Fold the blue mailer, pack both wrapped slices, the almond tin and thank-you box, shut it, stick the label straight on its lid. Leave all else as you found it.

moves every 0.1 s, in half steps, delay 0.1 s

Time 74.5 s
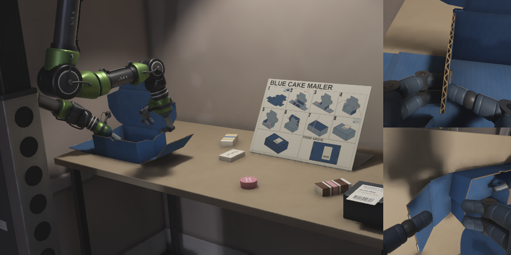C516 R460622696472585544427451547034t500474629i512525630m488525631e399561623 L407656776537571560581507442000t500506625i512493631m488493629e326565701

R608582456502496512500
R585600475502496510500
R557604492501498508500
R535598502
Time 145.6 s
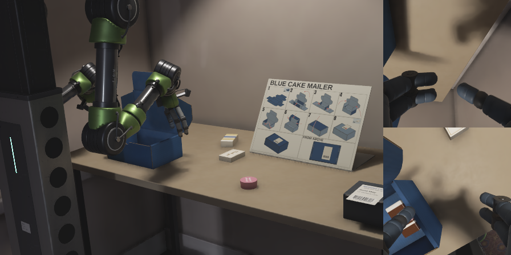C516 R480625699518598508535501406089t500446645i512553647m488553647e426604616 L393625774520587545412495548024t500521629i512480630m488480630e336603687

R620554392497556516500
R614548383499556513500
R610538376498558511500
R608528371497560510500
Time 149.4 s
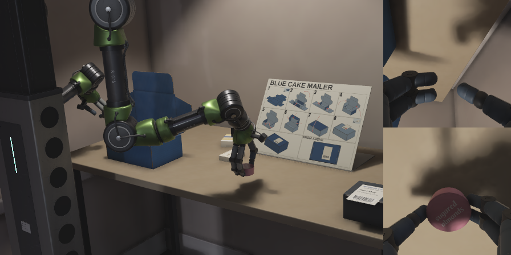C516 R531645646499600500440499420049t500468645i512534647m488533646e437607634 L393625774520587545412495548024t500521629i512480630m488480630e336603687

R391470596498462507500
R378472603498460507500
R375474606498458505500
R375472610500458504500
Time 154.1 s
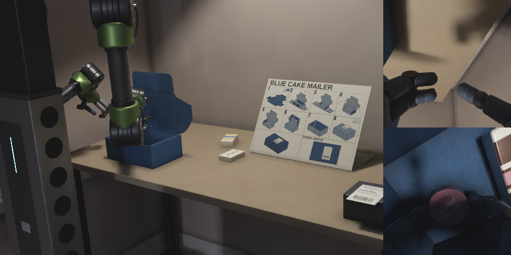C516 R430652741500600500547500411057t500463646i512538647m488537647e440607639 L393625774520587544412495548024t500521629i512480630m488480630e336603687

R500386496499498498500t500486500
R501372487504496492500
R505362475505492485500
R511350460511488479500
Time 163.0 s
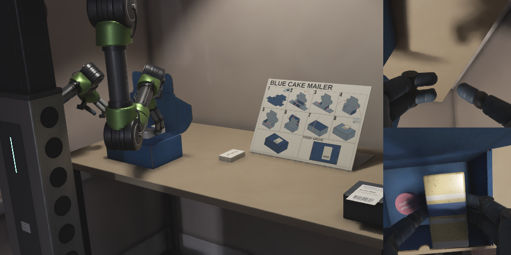C516 R452631726511599513576500435045t500469645i512531646m488531646e439607629 L393625774520587545412495548024t500521629i512480630m488480630e336603687

R499560498
R499568498
R499566498
R499560498
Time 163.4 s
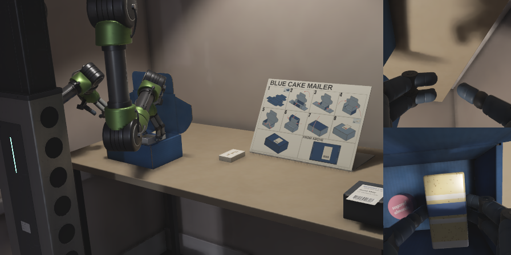C516 R452638726511599513577500436045t500469645i512531646m488531646e439607627 L393625774520587545412495548024t500521629i512480630m488480630e336603687

R499548498
R499538498
R499522498
hold
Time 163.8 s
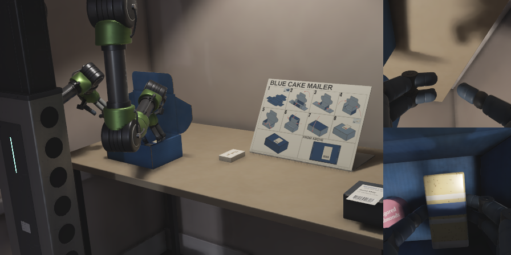C516 R452647726511599513577500436045t500469645i512531646m488531646e438606625 L393625774520587545412495548024t500521629i512480630m488480630e336603687

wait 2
Rt500505499i500496499m500495499
R499498498t500502500i500499500m500498500
R499486498t500499500i500501500m500501500
R499472498t500498500i500502500m500502500
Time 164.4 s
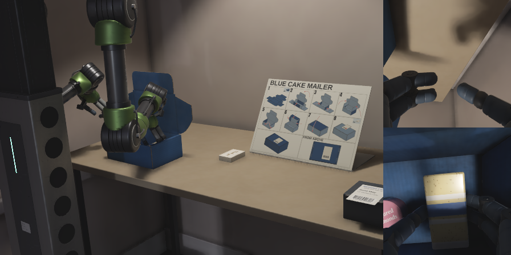C516 R452648726511598513577500436046t500468645i512531646m488531646e438606624 L393625774520587545412495548024t500521629i512480630m488480630e336603687

R500446500t500497500i500503500m500503500
R500424500t500496500i500504500m500504500
R500402500t500488500i500511500m500511500
R502390493t500481500i500519500m500519500
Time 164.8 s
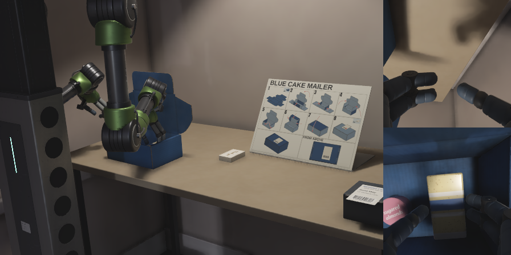C516 R452642726511598513577500436052t500465645i512535646m488535646e439606626 L393625774520587545412495548024t500521629i512480630m488480630e336603687

R518388468504502499500t500483500
R537396437510504498500t500490500m500510500
R558402408516506498500i500504500
R574406394522510501500
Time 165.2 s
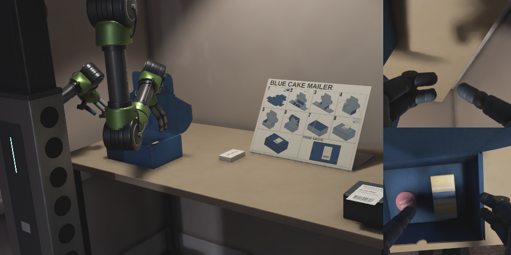C516 R454625723512598515576501435089t500446646i512552646m488552647e439607628 L393625774520587544412495548024t500521629i512480630m488480630e336603687

R593402410527512505500
R607398439529516509500
R625400475528516511500
R640408499524514513500
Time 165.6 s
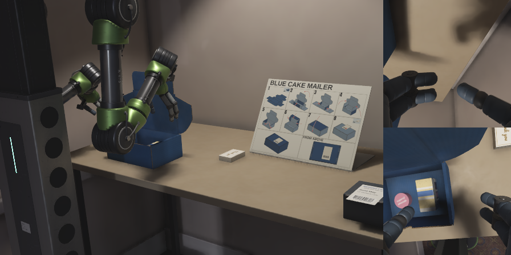C516 R467610709510596528572512432091t500445646i512554647m488553647e433606623 L393624774520587545412495548024t500521629i512480630m488480630e336603687

R654420511518512513500
R657438516511508513500
R647484522502504512500
R626536528491502510500
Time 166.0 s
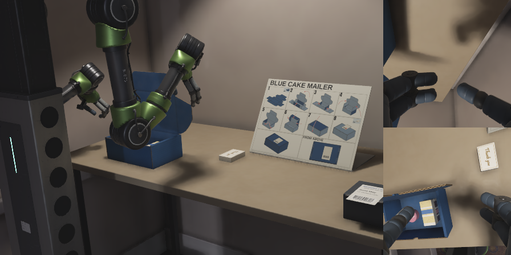C516 R489596710505592538566525429091t500445646i512554647m488553647e446607638 L393625774520587544412495548024t500521629i512480630m488480630e336603687

R590592531481498507500
R560630529475494503500
R545652524470490498500
R547656517466486495500
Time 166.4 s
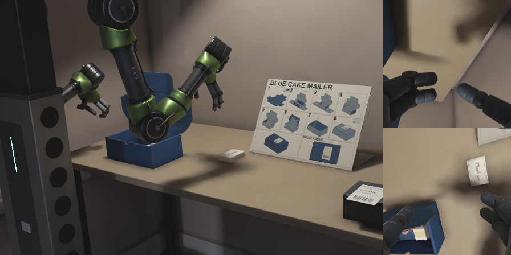C516 R507606715500595531565524428091t500445646i512554647m488553647e457605645 L394625774520587545412495548024t500521629i512480630m488480630e336603687

R560644507464484496500
R573626501466484495500
R577604495471486496500
R574586492476488498500
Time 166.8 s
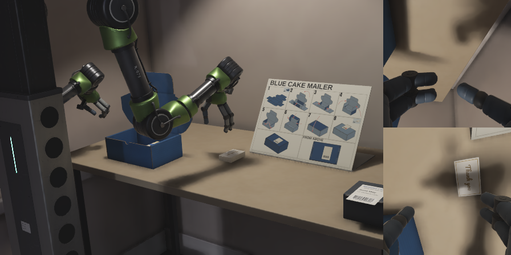C516 R515630716500599513571509430091t500445646i512554647m488553647e462603649 L393625774520587545412495548024t500521629i512480630m488480630e336603687

R559570491482490498500
R541558491487494499500
R521540494493496498500
hold
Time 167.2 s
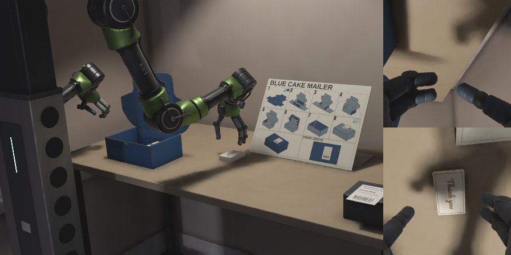C516 R526643715500600501575501434091t500445646i512554647m488553647e469600654 L393625774520587545412495548024t500521629i512480630m488480630e336603687

hold
hold
hold
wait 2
R496524500500502500500t500508500i500492500m500492500
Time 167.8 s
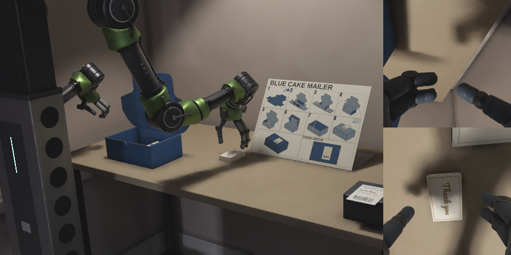C516 R527646715500600500576500434091t500445646i512554647m488553647e470600654 L393625774520587545412495548024t500521629i512480630m488480630e336603687

R491548499500504500500t500512500i500488500m500489500
R491562499t500512500i500488500m500489500
R491558499t500512500i500488500m500488500
R495544498t500512500i500488500m500488500
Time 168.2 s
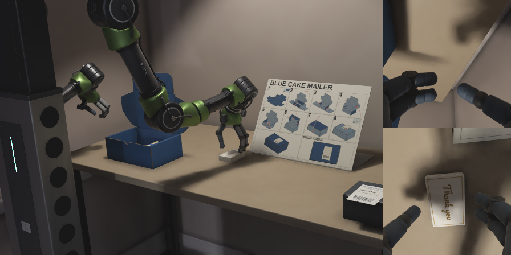C516 R526651715500600500575500433071t500456646i512544647m488544647e469600654 L393625774520587545412495548024t500521629i512480630m488480630e336603687

R497530499t500502500i500499500m500499500
Rt500505499i500496499m500496499
Rt500508498i500494499m500494499
Rt500509498i500492499m500493499
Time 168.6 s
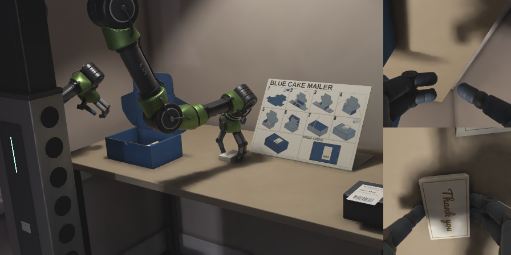C516 R526657715500600500574500433056t500463646i512537646m488537647e468601654 L393625774520587545412495548024t500521629i512480630m488480630e336603687

Rt500509498i500492499m500493499
Rt500508499m500493499
hold
R497498499 L497498503
R497488499 L488498519
R497474499 L477496541
